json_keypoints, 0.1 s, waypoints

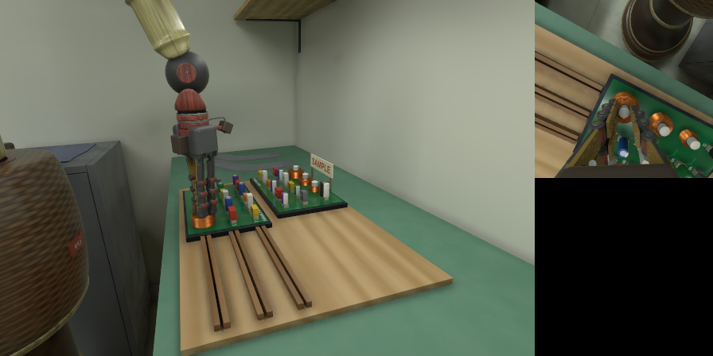R 470 11 71, 0 0 -100, -59 81 0, 21. Camera 511 -604 325, 16 94 -31, 98 -18 -4
{"arm": {"points": [469.7, 10.7, 190.9, 481.6, -5.7, 70.9, 457.7, 27.1, 70.9]}}

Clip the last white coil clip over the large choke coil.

{"arm": {"points": [468.8, 10.6, 191.8, 483.0, -9.7, 71.8, 453.5, 30.9, 71.9]}}
